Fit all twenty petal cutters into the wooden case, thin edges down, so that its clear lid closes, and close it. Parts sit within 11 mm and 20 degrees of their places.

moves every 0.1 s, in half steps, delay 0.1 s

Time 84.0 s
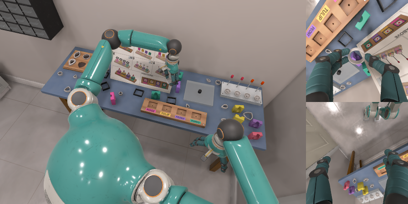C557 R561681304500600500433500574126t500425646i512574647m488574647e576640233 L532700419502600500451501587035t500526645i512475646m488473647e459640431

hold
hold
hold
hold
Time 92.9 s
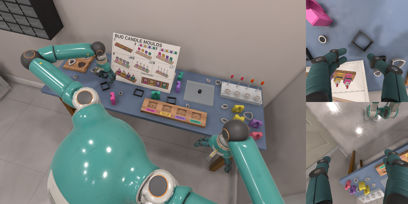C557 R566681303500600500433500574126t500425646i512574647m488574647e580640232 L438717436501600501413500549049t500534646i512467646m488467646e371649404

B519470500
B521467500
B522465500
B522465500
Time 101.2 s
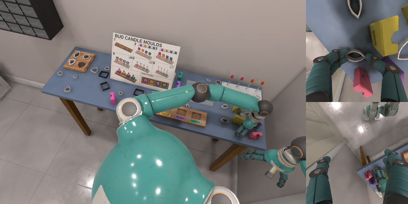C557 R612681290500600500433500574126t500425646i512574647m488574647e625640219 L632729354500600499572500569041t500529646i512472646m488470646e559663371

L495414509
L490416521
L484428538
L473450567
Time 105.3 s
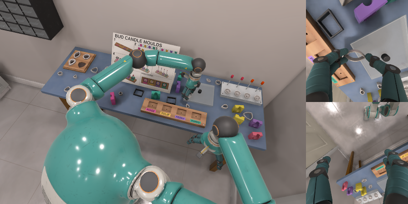C557 R558681307500600500433500574126t500425646i512574647m488574647e571640235 L563718407500600499572501569041t500529646i512472646m488470646e488656416

hold
hold
hold
L494480503
L485458506
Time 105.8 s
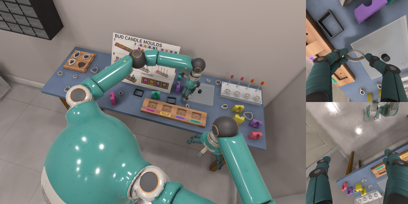C557 R558681307500600500433500574126t500425646i512574647m488574647e571640235 L562718408500600499572500569041t500529646i512472646m488470646e488656416

L461444514
L434444525500498500500
L403458536500496500500
L382476543500494500500
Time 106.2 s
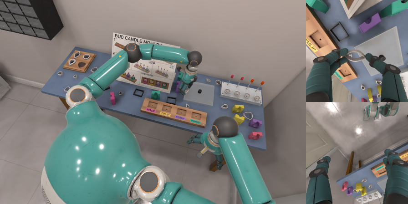C557 R558681307500600500433500574126t500425646i512574647m488574647e571640235 L554708411501600499572500570041t500529646i512472646m488470646e480650422

L368490546498492502500
L368498546498490502500
L368502544500488502500
L370502542500488502500e370490528
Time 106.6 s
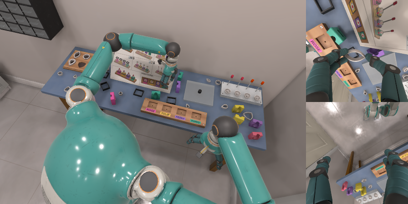C557 R558681307500600500433500574126t500425646i512574647m488574647e571640235 L527704420501600499567500574041t500529646i512472646m488470646e454647436

L368502542498488502500e365492516
L365502540498488502500e362494505
L367502538500488502500e360494491
L367500536500488502500
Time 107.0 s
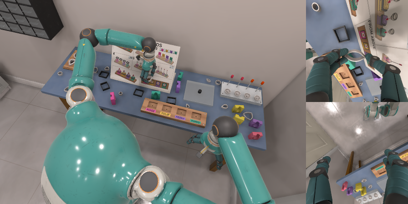C557 R558681307500600500433500574126t500425646i512574647m488574647e571640235 L499704429501600499560500580041t500529646i512472646m488470646e424646440

L367500532498488502500
L364500530498486500500
L362502529500486500500
L364500528500488502500
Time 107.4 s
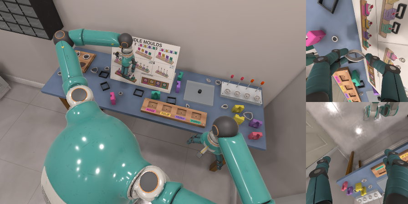C557 R558681307500600500433500574126t500425646i512574647m488574647e571640235 L470704436501600499553500585041t500529646i512472646m488470646e394645433

L369500536500488502500
L370500546500488502500e411502421
L375500557500486500500e432506431
L378500567500486500500e450502441
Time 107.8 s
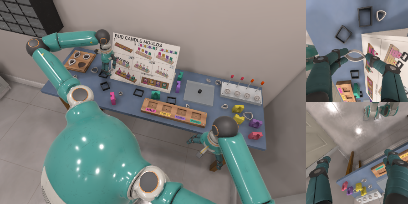C557 R558681307500600500433500574126t500425646i512574647m488574647e571640235 L441704444501600499545500589041t500529646i512472646m488470646e371644416

L385502574500488502500e468502459
L390502582500488502500
L395500588500488500500
L395500592500488500500e505500506
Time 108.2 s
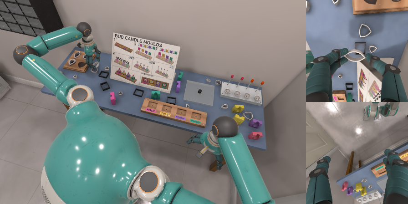C557 R558681307500600500433500574126t500425646i512574647m488574647e571640235 L416704459501600499536501593041t500529646i512472646m488470646e363645406

L399500595502488502500e514504523
L404500597502488502500e524504534
L410504596500490502500e537504548
L417512593500492502500
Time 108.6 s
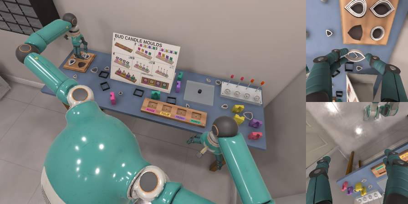C557 R558681307500600500433500574126t500425646i512574647m488574647e571640235 L393704479502600499527501596041t500529646i512472646m488470646e366645410

L431524586502494502500
L442536577502496500500
L458548559
L474558541502498502500
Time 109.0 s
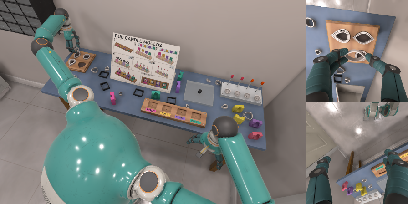C557 R558681307500600500433500574126t500425646i512574647m488574647e571640235 L377709497502600498522501597041t500529646i512472646m488470646e378647423

L487554526
L495540513
L498524504
L500512502
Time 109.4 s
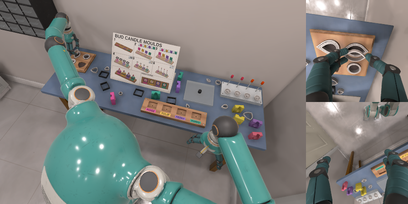C557 R558681307500600500433500574126t500425646i512574647m488574647e571640235 L373719503501600499522501598041t500529646i512472646m488470646e387651431

hold
L500502500
L500502500
hold
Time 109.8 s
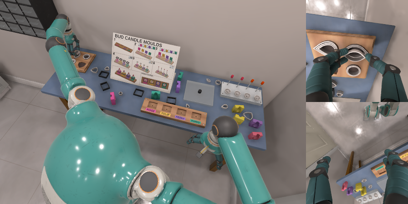C557 R558681307500600500433500574126t500425646i512574647m488574647e571640235 L373721503501600499522501598041t500529646i512472646m488470646e387652431

hold
L498500500
L496502500
L496504500500498500500
L498506500
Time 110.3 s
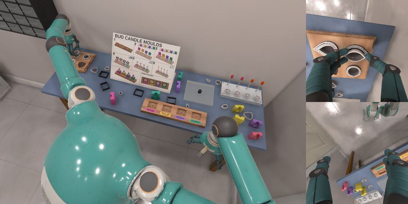C557 R558681307500600500433500574126t500425646i512574647m488574647e571640235 L372721503501600499522501598041t500529646i512472646m488470646e387652431

L498506500
L500506500
L500506500
hold
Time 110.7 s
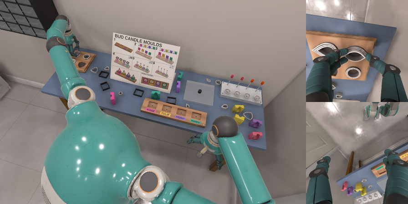C557 R558681307500600500433500574126t500425646i512574647m488574647e571640235 L372723503501600499521500598041t500529646i512472646m488470646e388653431

L500502500
hold
hold
hold
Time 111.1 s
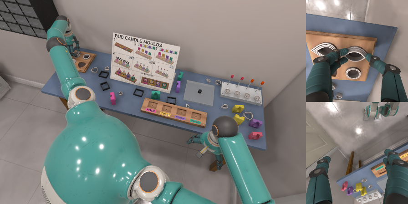C557 R558681307500600500433500574126t500425646i512574647m488574647e571640235 L372723503501600499521500598041t500529646i512472646m488470646e388653431

Lt500498500i500501500m500502500
L500502500t500501500i500501500m500501500
Lt500502500i500498500m500498500
L500500500t500503500i500497500m500497500
L500496500t500503500i500495500m500495500
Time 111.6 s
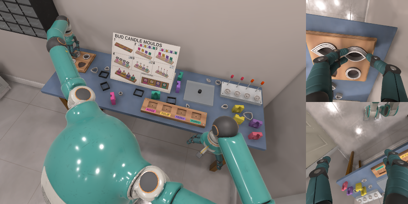C557 R558681307500600500433500574126t500425646i512574647m488574647e571640235 L372723503501600499521500598043t500531646i512471646m488470647e388653432

L500492500t500505500i500493500m500494500
L500480500i500495500m500497500
L500470496
L499470486
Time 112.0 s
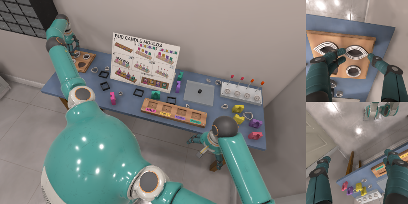C557 R558681307500600500433500574126t500425646i512574647m488574647e571640235 L372720503501600499521500598053t500535646i512465646m488465647e387652431

L499480474t500501500
L497490456
L492494443
L476496446e442492446
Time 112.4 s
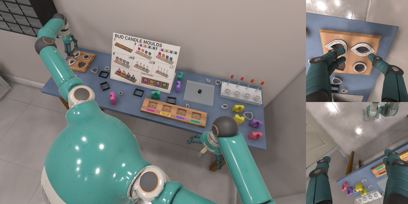C557 R558681307500600500433500574126t500425646i512574647m488574647e571640235 L372717496501600499521500598054t500536646i512465646m488465647e379648424

L462500460
L451502475
L446502488
L455506497
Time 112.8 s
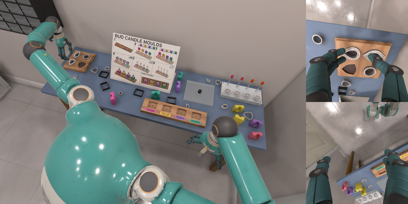C557 R558681307500600500433500574126t500425646i512574647m488574647e571640235 L363716488501600499521500598054t500536646i512465646m488465647e370647415

L468510499
L484506502
hold
L500500500
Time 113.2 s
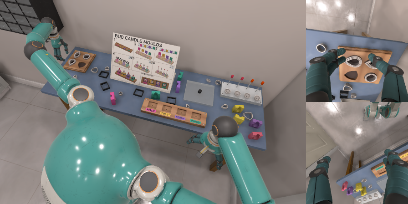C557 R558681307500600500433500574126t500425646i512574647m488574647e571640235 L357718488501600499521500598054t500536646i512465646m488465647e370647416

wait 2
B503497500
B507492500
B512487500
B517481500
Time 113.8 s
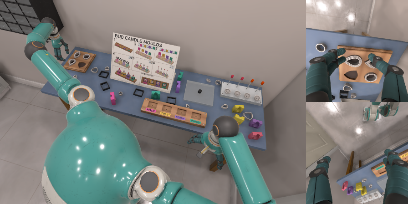C557 R559681307500600500433500574126t500425646i512574647m488574647e573640235 L358718488501600499521500598054t500536646i512465646m488465647e372647416

B522476500
B526472500
B529469500
B531466499
